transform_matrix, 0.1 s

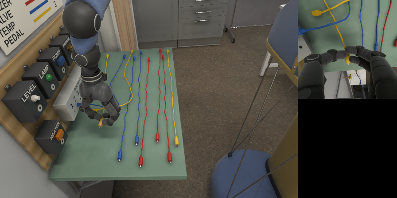R 773 61 888, 6 6 -100, -98 22 -5, 1, tips 0 -14 158, 15 4 159, -15 16 161. Base. Camera 534 523 1410, 10 -73 -67, -99 -4 -9
matrix: -0.213 -0.975 0.063 0.773 -0.975 0.216 0.057 0.061 -0.069 -0.049 -0.996 0.888; gripper: 0.001; thumb: 0.000 -0.014 0.158; index: 0.015 0.004 0.159; middle: -0.015 0.016 0.161
base: 0.000 0.000 0.000

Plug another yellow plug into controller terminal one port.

matrix: -0.369 -0.925 0.087 0.774 -0.928 0.372 0.023 0.057 -0.053 -0.072 -0.996 0.894; gripper: 0.000; thumb: 0.000 0.002 0.148; index: 0.015 -0.009 0.151; middle: -0.015 0.000 0.152
